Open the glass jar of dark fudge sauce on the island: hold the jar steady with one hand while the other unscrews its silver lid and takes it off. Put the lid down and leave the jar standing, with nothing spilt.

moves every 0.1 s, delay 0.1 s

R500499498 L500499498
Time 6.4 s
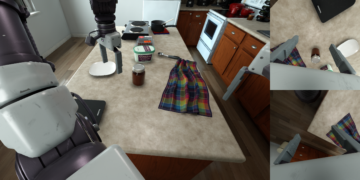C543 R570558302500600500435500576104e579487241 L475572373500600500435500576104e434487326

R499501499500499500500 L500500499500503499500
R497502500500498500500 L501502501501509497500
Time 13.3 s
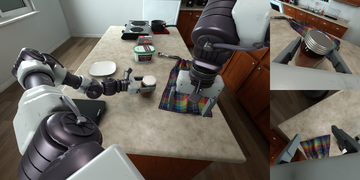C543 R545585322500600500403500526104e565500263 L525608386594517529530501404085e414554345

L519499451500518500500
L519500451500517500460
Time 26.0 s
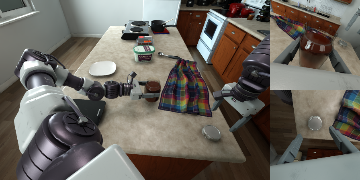C543 R587604326499600500474500597088e580513264 L528609380596517523523500403082e415555346

L476497551500482500500
L475497552501483499500
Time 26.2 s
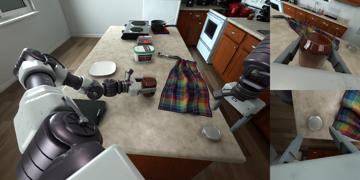C543 R587604326499600500474500597088e579513264 L524609390592517535535500406082e414555345

L475497552501484499500
L477498550500487500500
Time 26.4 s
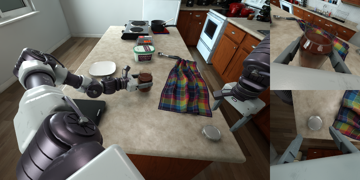C543 R587604326499600500474500597088e579513264 L519609401587517546546500411082e415555346

L479501545500490500500
L485507532
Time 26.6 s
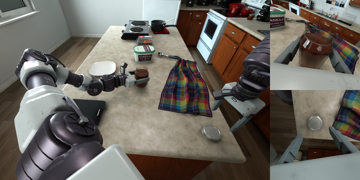C543 R587604326499600500474500597088e579513264 L514609412583517553554500416082e415556346

L492513517
L497514505501499500500
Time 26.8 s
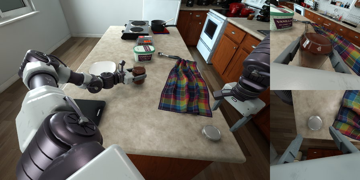C543 R587604326499600500474500597088e579513263 L511611419580517557558499418082e417557347

L499511500
L499505498
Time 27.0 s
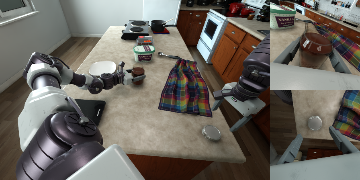C543 R587604326499600500474500597088e580512263 L510615421580517557558500419082e418560348

hold
hold
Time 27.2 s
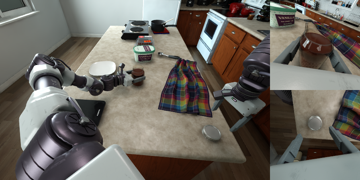C543 R587604326499600500474500597088e579512263 L510617421580517558559500419082e419561348

hold
hold
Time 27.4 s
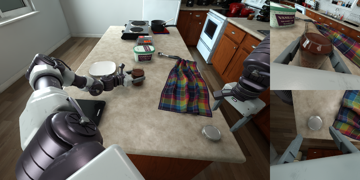C543 R587604326499600500474500597088e580512263 L510617421580517558559500419082e419561348

hold
hold
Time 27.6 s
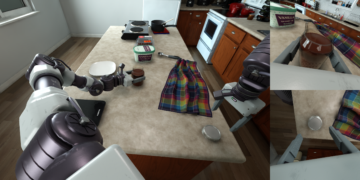C543 R587604326499600500474500597088e580513264 L510617421580517558559500419082e419561348

hold
R499499497
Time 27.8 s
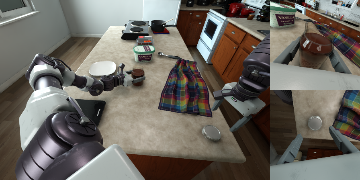C543 R587604326499600500474500597088e579513264 L510617421580517558559500419082e419561348

hold
hold
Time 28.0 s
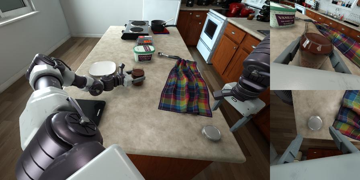C543 R587604326499600500474500597088e579513264 L510617421580517558559500419082e419561348

hold
L500498498500500500522
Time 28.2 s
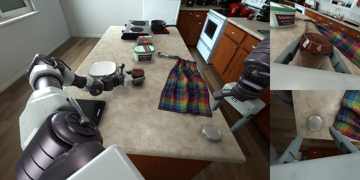C543 R587604326499600500474500597088e580512263 L510617421580517558559500419082e419561348

hold
L499500497
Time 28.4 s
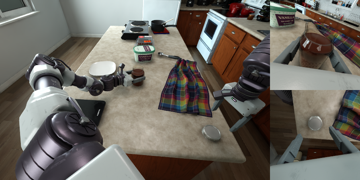C543 R587604326499600500474500597088e580512263 L510616421580517558559500419084e419561348

L498501496
L492499493
